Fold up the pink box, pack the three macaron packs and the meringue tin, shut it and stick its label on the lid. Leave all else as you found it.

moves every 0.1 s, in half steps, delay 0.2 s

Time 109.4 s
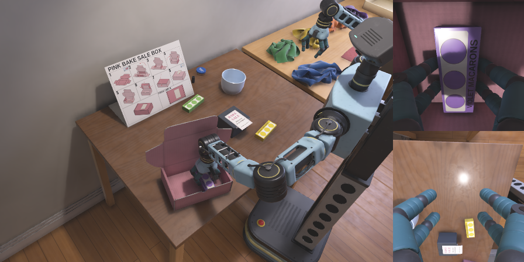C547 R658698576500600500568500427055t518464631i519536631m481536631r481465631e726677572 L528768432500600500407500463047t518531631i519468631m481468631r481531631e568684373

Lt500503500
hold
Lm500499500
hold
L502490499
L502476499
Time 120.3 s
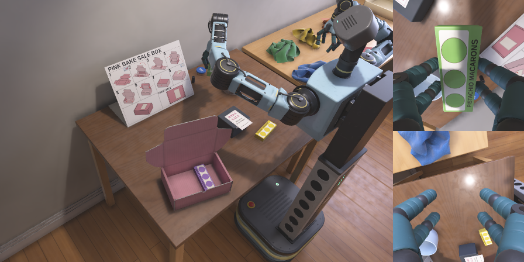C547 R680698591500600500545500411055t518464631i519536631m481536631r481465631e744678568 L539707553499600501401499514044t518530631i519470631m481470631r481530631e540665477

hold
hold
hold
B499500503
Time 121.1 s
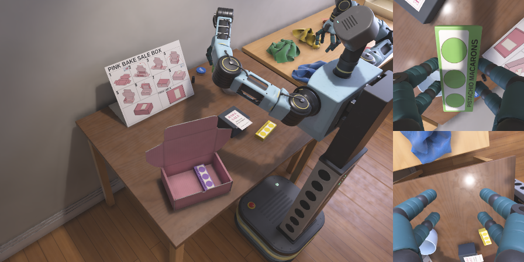C547 R676698591500600500549500413055t518464631i519536631m481536631r481465631e741678571 L540704547500600500401500510044t518530631i519470631m481470631r481530631e541664471

B485494563
B483494569
B483494571
B483493571
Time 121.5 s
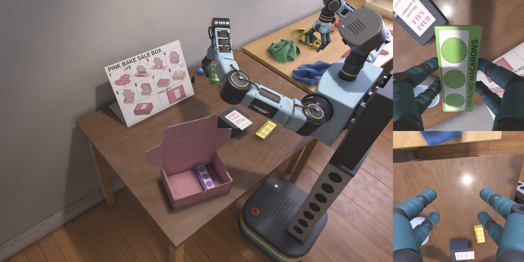C547 R660698589500600500564500423055t518464631i519536631m481536631r481465631e728678581 L534704521500600500400500492044t518530631i519470631m481470631r481530631e550664447

B484493568
B485494562
B488495552
B490497540
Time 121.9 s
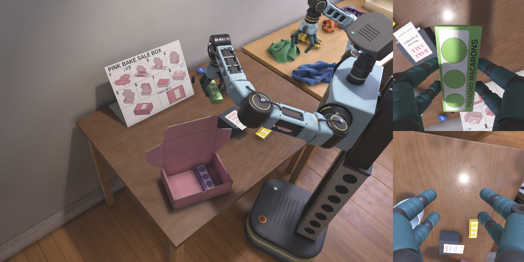C547 R643698583500600500579500438055t518464631i519536631m481536631r481465631e711678590 L534704491500600500404500471044t518530631i519470631m481470631r481530631e564664422

B494498527
B497499513
hold
hold
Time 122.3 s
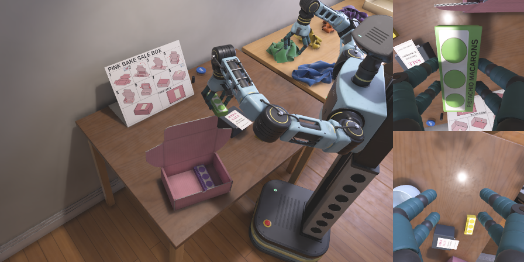C547 R636698580500600500584500446055t518464631i519536631m481536631r481465631e703678593 L535704478500600500407500463044t518530631i519470631m481470631r481530631e572664412

hold
hold
L552498477
L596498453
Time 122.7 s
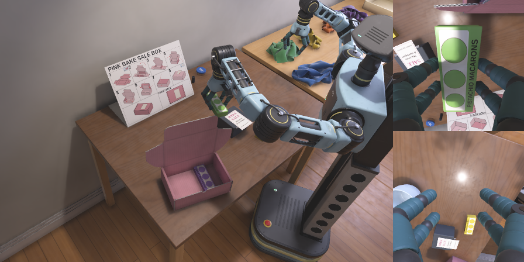C547 R636698580500600500584500445055t518464631i519536631m481536631r481465631e703678593 L535704478500600500407500463044t518530631i519470631m481470631r481530631e572664412

L620498420
L614498392e537510375
L593504370e551514368
L568512357
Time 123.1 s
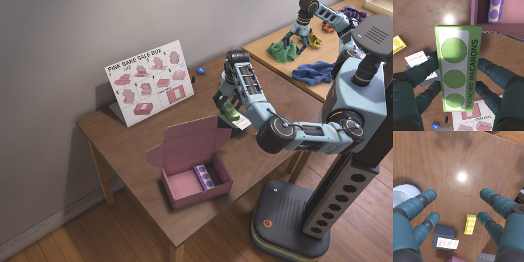C547 R636698580500600500584500445055t518464631i519536631m481536631r481465631e703678593 L551704468498600500407499463044t518530631i519470631m481470631r481530631e575666396

L533528354
L500544358
L464560376
L436568399
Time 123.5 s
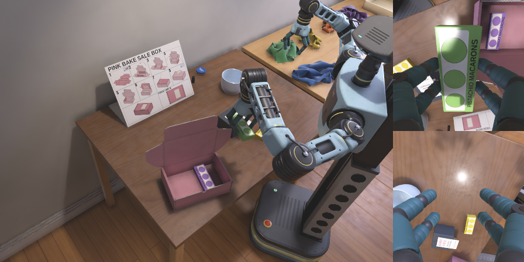C547 R636698580500600500584500445055t518464631i519536631m481536631r481465631e703678593 L558707445499600501407499463044t518530631i519470631m481470631r481530631e585671375

L411574426
L396576448
L387578460e474510526
L383578465498502501500
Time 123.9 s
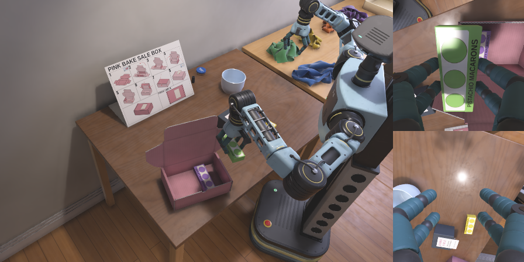C547 R636698580500600500584500445055t518464631i519536631m481536631r481465631e703678593 L545719431500600501407501463044t518530631i519470631m481470631r481530631e589676370

L383578468
L381576469
L381576469
L386572470
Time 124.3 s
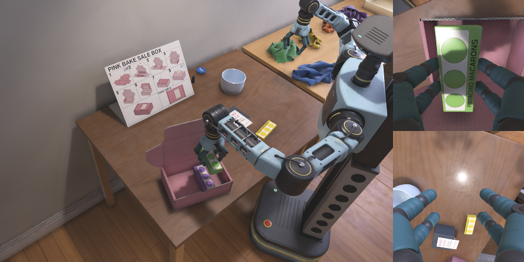C547 R636698580500600500584500445055t518464631i519536631m481536631r481465631e703678593 L525732427502600500407502464044t518530631i519470631m481470631r481530631e583678377

L420552478
hold
L487510494
hold
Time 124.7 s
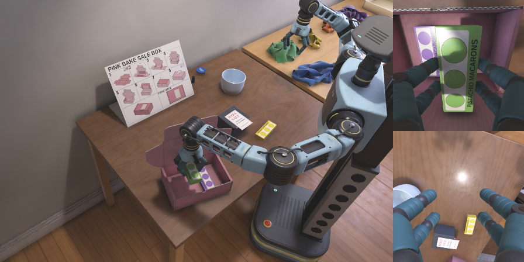C547 R636698580500600500584500445055t518464631i519536631m481536631r481465631e703678593 L510742423501600500407501464044t518530631i519470631m481470631r481530631e577681386

hold
hold
hold
hold
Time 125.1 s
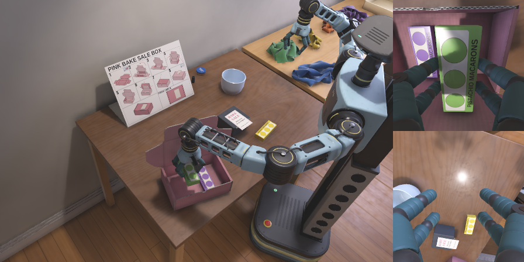C547 R636698580500600500584500445055t518464631i519536631m481536631r481465631e703678593 L510742423500600500407500464044t518530631i519470631m481470631r481530631e577681386

L501498502
hold
hold
hold
L502498499
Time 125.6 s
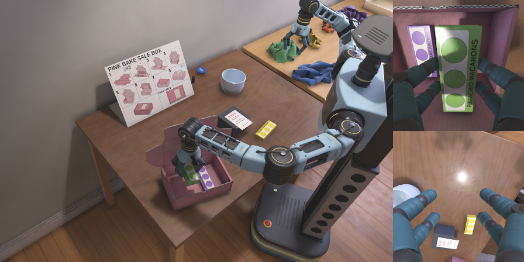C547 R636698580500600500584500445055t518464631i519536631m481536631r481465631e703678593 L510742423500600500407500464044t518530631i519470631m481470631r481530631e577681386

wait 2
L505520492
L506544487
L505566490
L503572493e497520507
L502576499
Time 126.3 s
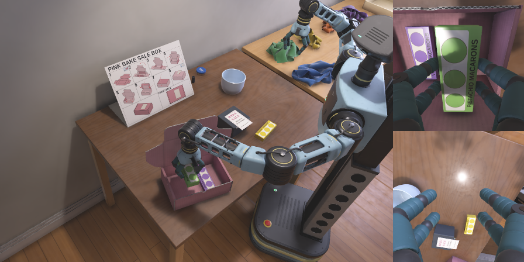C547 R636698580500600500584500445055t518464631i519536631m481536631r481465631e703678593 L510746422500600500407500464044t518530631i519470631m481470631r481530631e577684386

L501576502
L502572503
L502568503
L501552502
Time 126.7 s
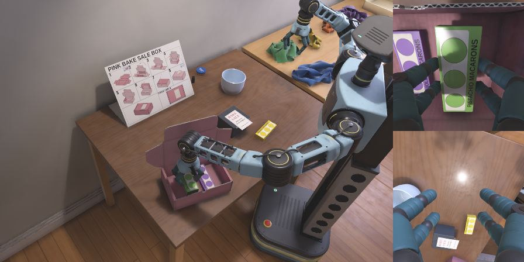C547 R636698580500600500584500445055t518464631i519536631m481536631r481465631e703678593 L510759422500600500407500464044t518530631i519470631m481470631r481530631e576688388

L500536500
L502518499
hold
hold
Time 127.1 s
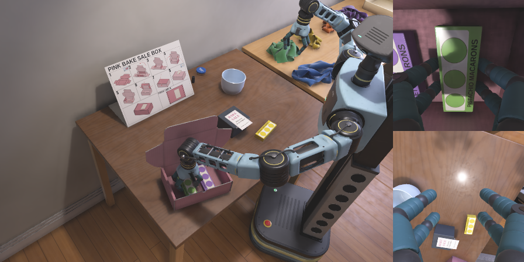C547 R636698580500600500584500445055t518464631i519536631m481536631r481465631e703678593 L510768423500600500407500464044t518530631i519470631m481470631r481530631e576691390

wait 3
L502500499t500498500i500503499m500503499r500497499
Lt500499500i500499500m500499500r500501500
Lt500502500i500498500m500498500r500502500
Lt500504500i500496500m500496500r500504500
Lt500505500i500496500m500495500r500505500
hold
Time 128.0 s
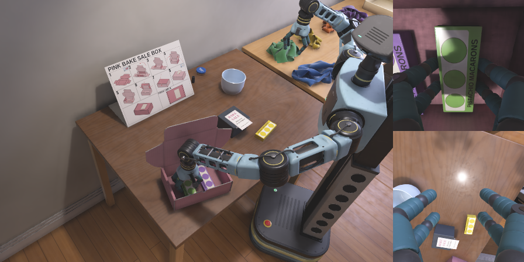C547 R636698580500600500584500445055t518464631i519536631m481536631r481465631e703678593 L510768423500600500407500464047t518531631i519468631m481468631r481531631e576691390

hold
Lm500499500
Lt500501500
hold
L502488499
L502470499
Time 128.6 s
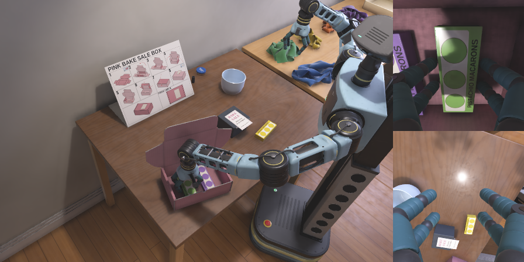C547 R636698580500600500584500445055t518464631i519536631m481536631r481465631e703678593 L510768423500600500407500464055t518536631i519465631m481464631r481536631e576691390

L503442498
L503414498
L508390495e508454476
L517376497
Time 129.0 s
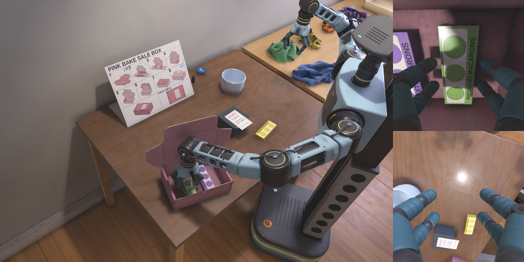C547 R636698580500600500584500445055t518464631i519536631m481536631r481465631e703678593 L510761422500600500407500464055t518536631i519465631m481464631r481536631e576688388

L546390502
L591420513
L629454527
L653474536
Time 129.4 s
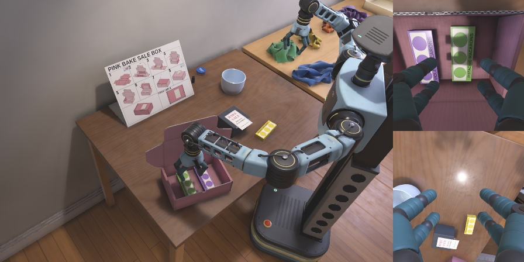C547 R636698580500600500584500445055t518464631i519536631m481536631r481465631e703678593 L516743423499600500407499464055t518536631i519465631m481464631r481536631e580681380

L661490545501504497500
L660502555501512497500
L656512567501522497500
L652520576501532497500e506502491
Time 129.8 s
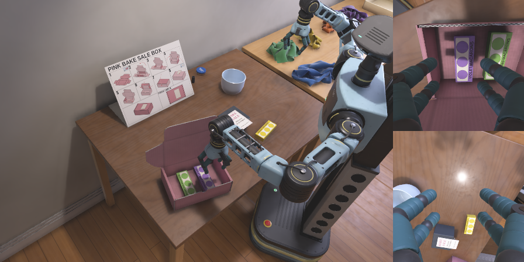C547 R636698580500600500584500445055t518464631i519536631m481536631r481465631e703678593 L541740429498600500406498466055t518536631i519465631m481464631r481536631e589681369

L648526584501538497500e488502510
L645528591502540496500e472502530
L637528600502542496500e450504553
L623524612502542496500
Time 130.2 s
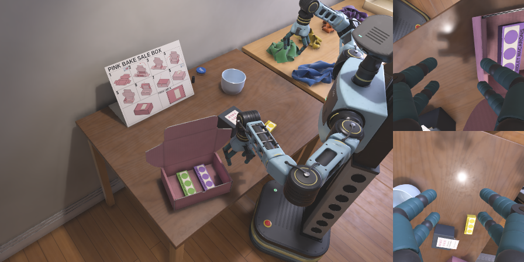C547 R636698580500600500584500445055t518464631i519536631m481536631r481465631e703678593 L565744442498600500401498485055t518536631i519465631m481464631r481536631e589681370

L615518621501544497500
L614512627501548497500
L613508630501550497500
L609504635501550497500e441510668
